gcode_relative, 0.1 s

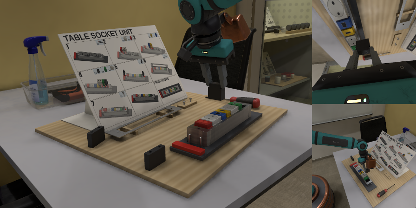R 751 -12 140, 19 -33 -92, 87 50 0, 34. Camera 61 414 335, 90 -32 -30, -35 -94 -3

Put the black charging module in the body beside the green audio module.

G91 G1 X-0.5 Y-19.6 Z-1.6 A0.0 B0.0 C0.0 S0.5
